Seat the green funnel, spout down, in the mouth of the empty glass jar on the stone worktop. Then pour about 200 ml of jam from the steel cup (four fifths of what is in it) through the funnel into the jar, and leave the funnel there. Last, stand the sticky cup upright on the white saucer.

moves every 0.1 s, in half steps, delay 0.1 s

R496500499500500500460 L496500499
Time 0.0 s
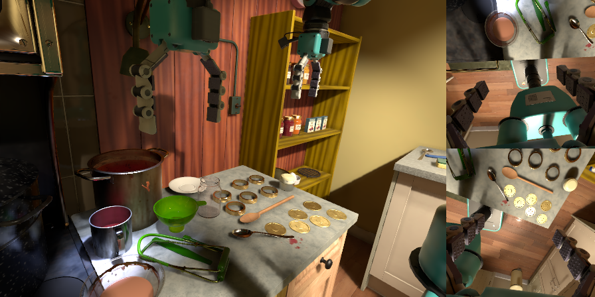C517 R558511423500600500562500578116e597439324 L487517339500600500562500578116e544438250

R491504498500500500460 L493498493
R481514494500502500460 L485494486
R464532489499508501460 L473486470
R443552482499516504460 L458476451
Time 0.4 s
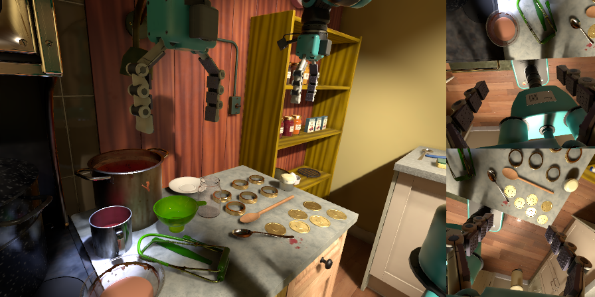C517 R556513423500600500563501577073e597439325 L485516337500600500562500578116e544438249

R430566479499526507469 L445468433
R424572476498534509500 L436464422
R425572475496540510500 L432462418
R424572476496542510500 L430462416
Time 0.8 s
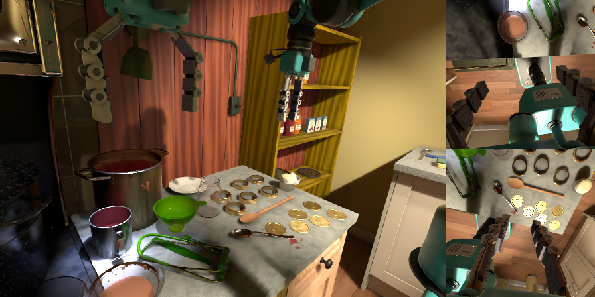C517 R543526419495600499577505564042e595439328 L475510324500600501562499578116e547439246

R424574476498542511500 L433462419
R423574475496542513500 L437464423
R423574475496542513500 L447472437
R424572476496542513500 L461480453
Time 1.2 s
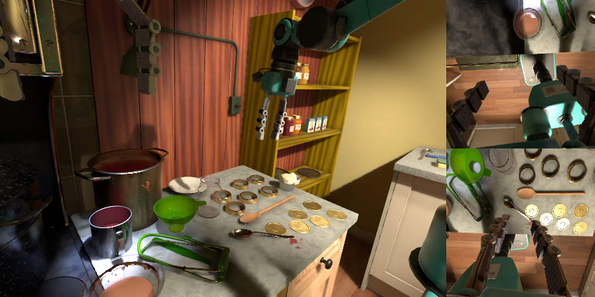C517 R530539414488599499590511542042e591440332 L465504311500600501562499578116e549439247

R424572476498542511500 L475488474
R424572476496542510500
R424572476495542512500
R423572475496542513500
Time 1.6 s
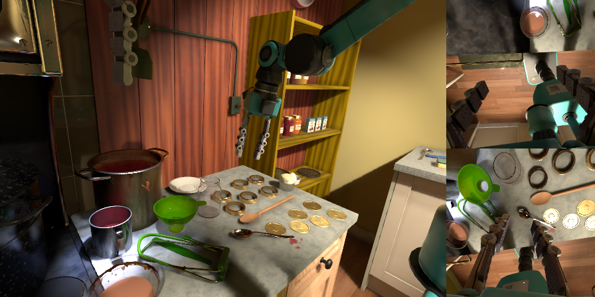C517 R517552410482598501597518517042e585441338 L462502307500600500562500578116e549439247

R423572475496542513500
R425572475498542511500
R425572475496542510500
R424572476496542510500
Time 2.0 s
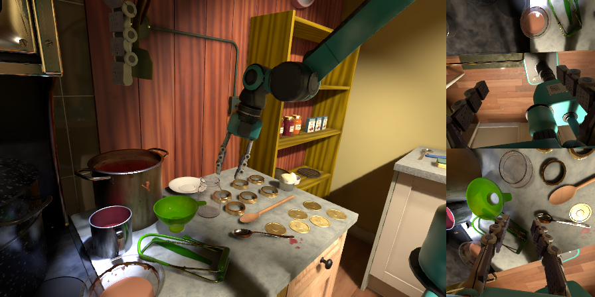C517 R504566406476597506597525492042e576445344 L462502307500600500562500578116e549439247

R423574475496538510500
R423574475498532509500
R435564479497522506500
R453550486
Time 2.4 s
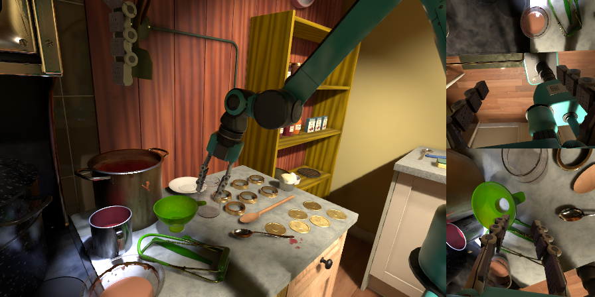C517 R491579402472596509591529472042e564451349 L462502307500600500562500578116e549439247

R474530493499504501500
R487514496
hold
hold
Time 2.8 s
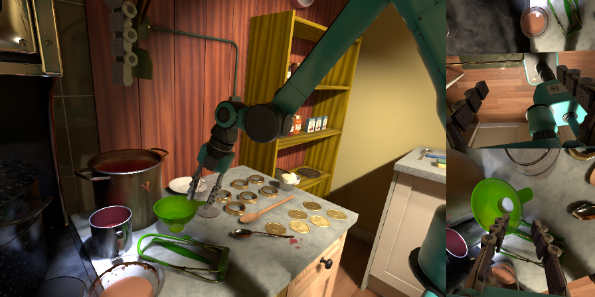C517 R488582401472595510590530470042e560453351 L462502307500600500562500578116e549439247

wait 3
L496500499
R494500500 L493502499
hold
L493502499
R497500500
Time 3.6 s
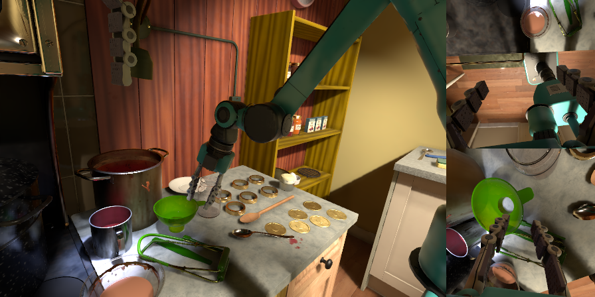C517 R488582401472595509591530470042e560453351 L462503307500600500562500578116e549439247

hold
hold
R499512499
R496526499
R489544500
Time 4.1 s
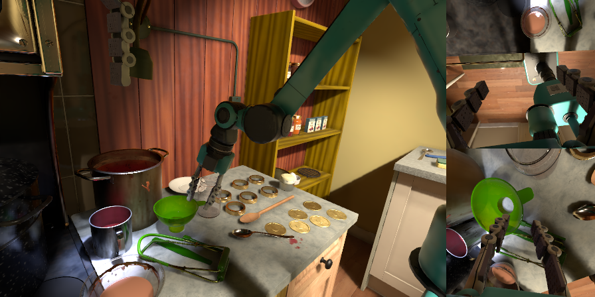C517 R488584401472595509590530470042e559454352 L462503307500600500562500578116e549439247

R483552504
R483548504 L494500500
R487536502
R492520500
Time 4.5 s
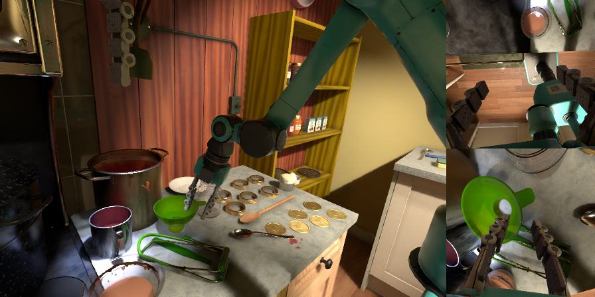C517 R486593402471595509590530470042e553460356 L461503307500600500562500578116e549439247

hold
hold
R497500500500500500460
R497500500500500500460
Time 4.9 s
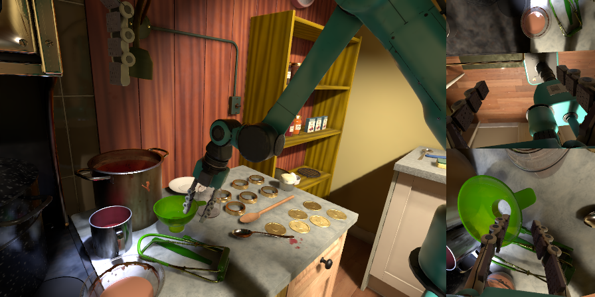C517 R486594402472595509590530470040e553460356 L461503307500600500562500578116e549439247

R497500500500500500460
R497500500
hold
hold
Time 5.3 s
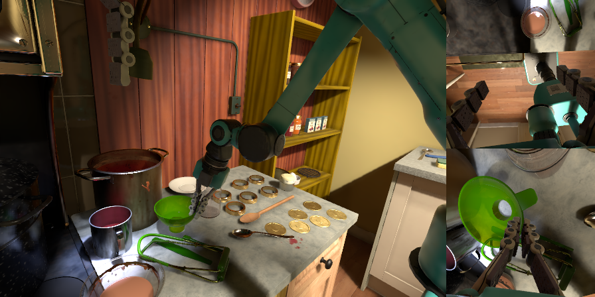C517 R486594402471595509590530470003e553460356 L461503307500600500562500578116e549439247

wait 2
R497486500
R499470501
R504438501
R510414504
R517392508
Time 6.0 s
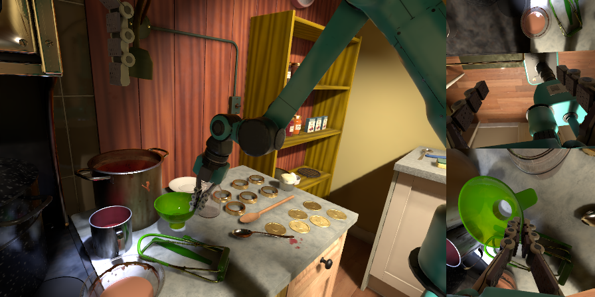C517 R486587402472595509591530470003e558455352 L461503307500600500562500578116e549439247

R525386515
R535386527
R544396538
R555414559
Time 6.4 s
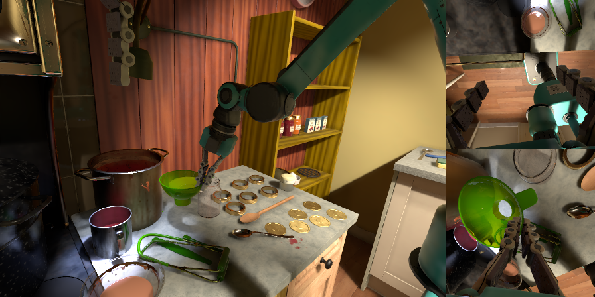C517 R492567405472595509591530470003e571446345 L461503307500600500562500578116e549439247

R561438575
R563468588
R561492587
R549506567
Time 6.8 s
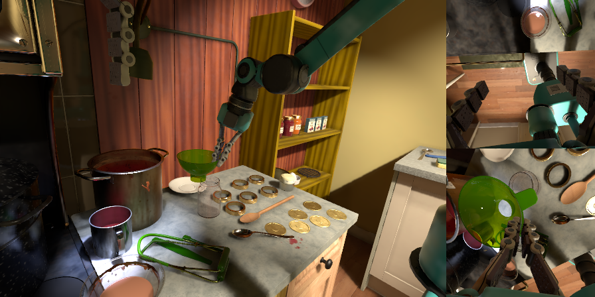C517 R503557418471595509590530470003e578445346 L462503307500600500562500578116e549439247

R534510545
R518506522
hold
R499500501
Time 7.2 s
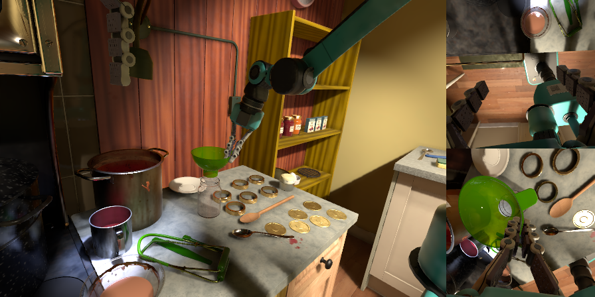C517 R509558426471595509590530470003e578445348 L461503307500600500562500578116e549439247

hold
hold
R496514502
R494530500497500500500
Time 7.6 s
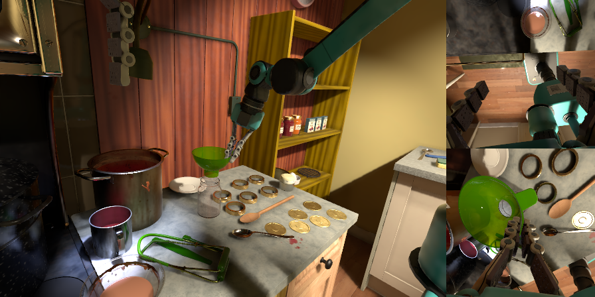C517 R509559426471595509590530470003e578446349 L461503307500600500562500578116e549439247

R494544500
R494548500
R497542500
R497532500499500499524
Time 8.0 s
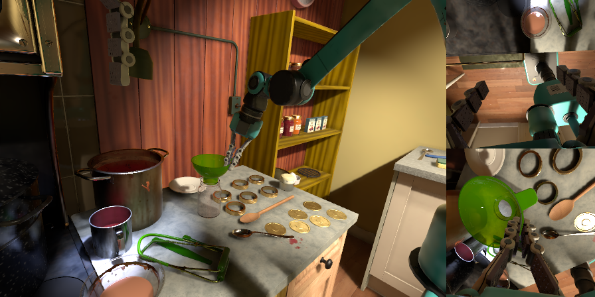C517 R509567426471595508590530470003e575448353 L461503307500600500562500578116e549439247

R499518499
hold
R497502500
hold
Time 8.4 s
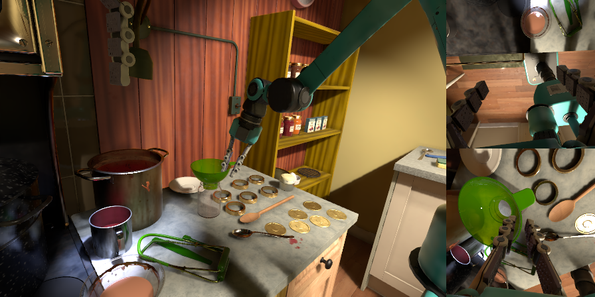C517 R509569426472596508591529469030e574449355 L461503307500600500562500578116e549439247

hold
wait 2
R500486497
R504472496
R508460491
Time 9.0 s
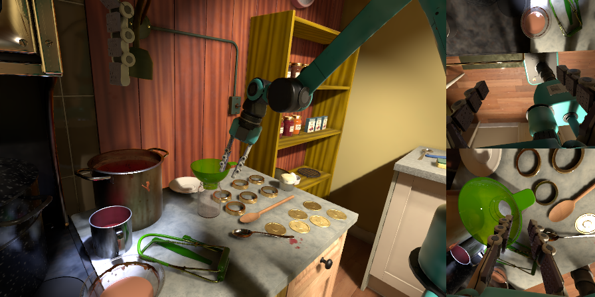C517 R509568426472596508591529469030e575448353 L461503307500600500562500578116e549439247

R505458486
R490472469503498500500
R473490450504494498500
R452510428511486497500
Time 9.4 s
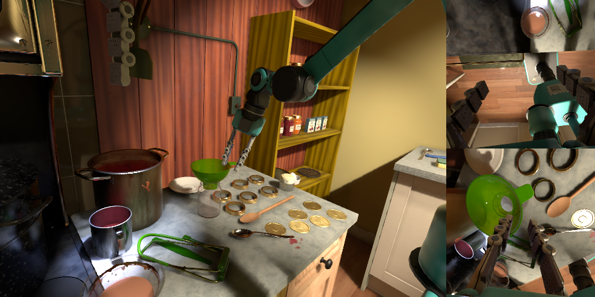C517 R510562423472596508591530470030e577446348 L462503307500600500562500578116e549439247

R437522412517476494540
R430532402521468492540
R428536404524466492540
R426538407525464491540
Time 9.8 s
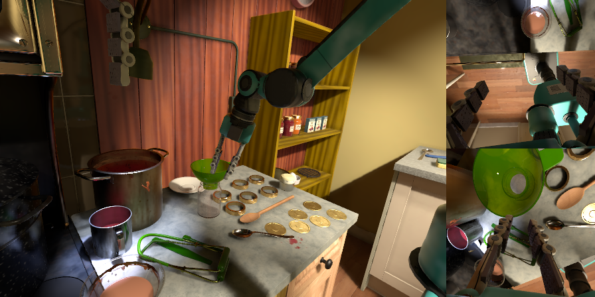C517 R499566408474595514595528487038e573445343 L461503307500600500562500578116e549439247

R421540411525464491540
R417540416525462491540
R413542420524464492540
R408540423524464492522
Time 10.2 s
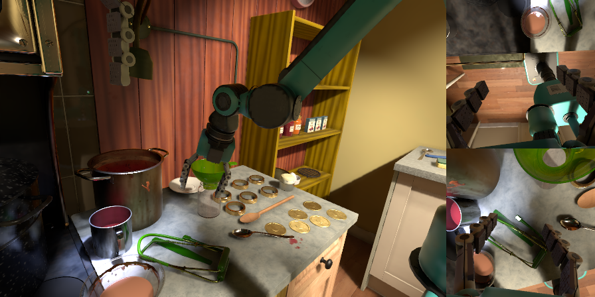C517 R486573392475594524597523512106e563448340 L461503307500600500562500578116e549439247

R404538427524464492500
R397534438522464491500
R392530446522464491500
R385526459524464492500
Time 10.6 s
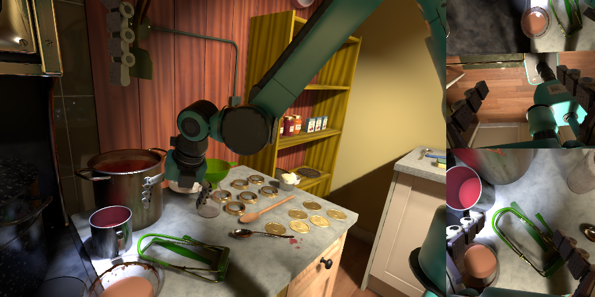C517 R469580380474591532592514536116e549455336 L461503307500600500562500578116e549439247

R381520469524464492500
R379514484521468492500
R385510498517474494500
R410512506511484497500
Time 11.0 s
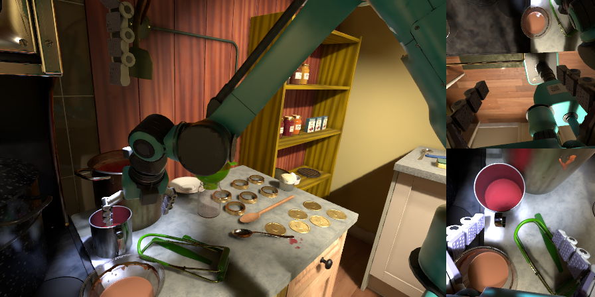C517 R448583375472588539583502555116e537465334 L461503307500600500562500578116e549439247

R441512511
R471510508
R487504505
hold
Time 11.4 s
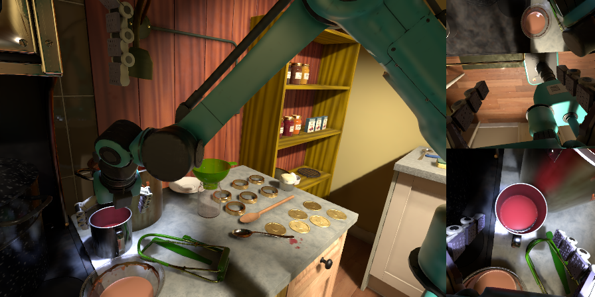C517 R438585377471587541580499559116e533469334 L461503307500600500562500578116e549439247

hold
hold
R495512506
R489526512
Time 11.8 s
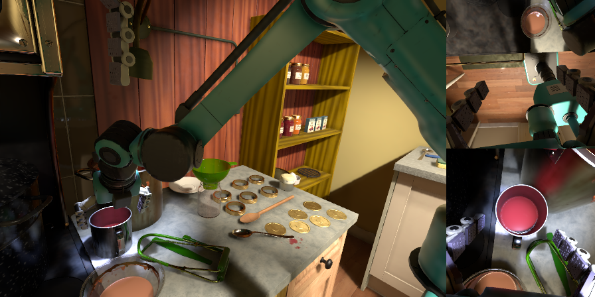C517 R438586377471587540580500559116e533469334 L461503307500600500562500578116e549439247

R481548521
R476564529499500501500
R474568531
R476562529
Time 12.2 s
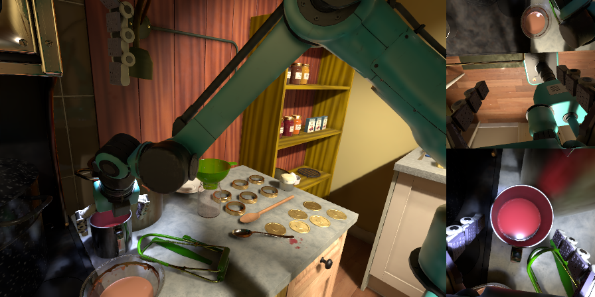C517 R435595382470587540581500559116e528477338 L461503307500600500562500578116e549439247

R481546521
R486534515
R492518509
hold
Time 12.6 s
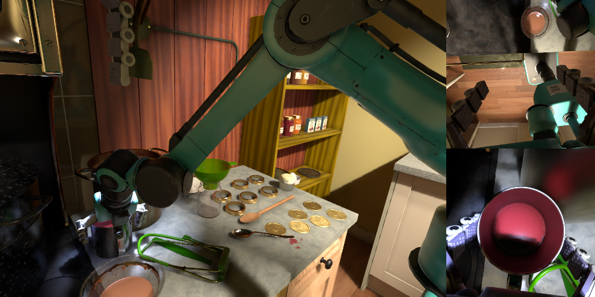C517 R433602385470587540580501559116e524483340 L461503307500600500562500578116e549439247

hold
R497502500500500500463
hold
hold
hold
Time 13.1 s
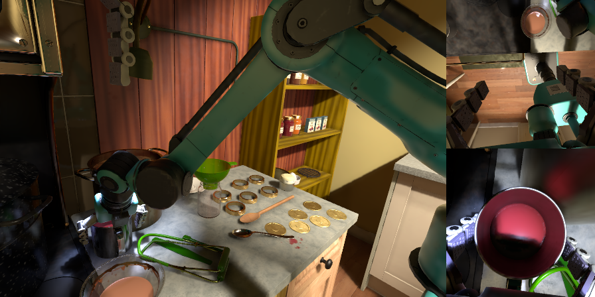C517 R433602385470587540580501559110e524483340 L461503307500600500562500578116e549439247

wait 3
L497500500
hold
hold
R499492499
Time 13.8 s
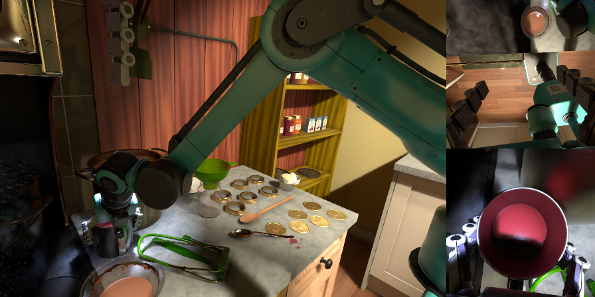C517 R432602385470586540580501559094e524483340 L462503307500600500562500578116e549439247

R499480499
R497456497
R498436493
R507426487
